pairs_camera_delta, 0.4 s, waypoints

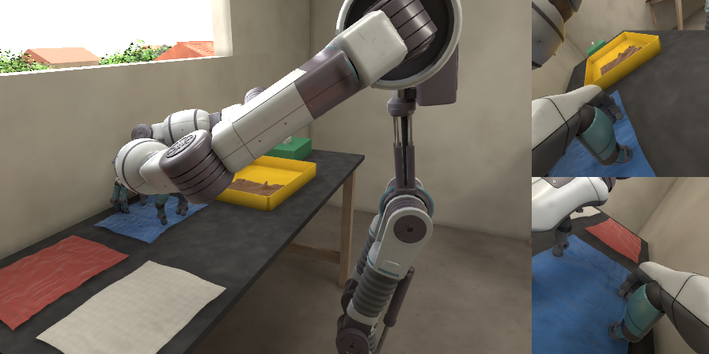R -478 101 1335, 3 94 34, -51 31 -80, 60, tips 21 18 154, 30 98 155, 6 98 155. L -314 129 1242, 3 94 34, -51 31 -80, 60, tips 21 -18 153, 30 -98 155, 6 -98 155. Base. Camera 565, -3 -94 -35

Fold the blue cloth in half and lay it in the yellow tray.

R: position x=+0 y=+5 z=+2 grip=+1 thumb thumb_x=+0 thumb_y=+0 thumb_z=+0 index index_x=+0 index_y=+0 index_z=+0 middle middle_x=+0 middle_y=-1 middle_z=+0 | L: position x=+0 y=+4 z=+1 grip=-1 thumb thumb_x=+0 thumb_y=+0 thumb_z=+0 index index_x=+0 index_y=+0 index_z=+0 middle middle_x=+0 middle_y=+0 middle_z=+0 | base forward=+0 left=+0 turn_left=+0.0
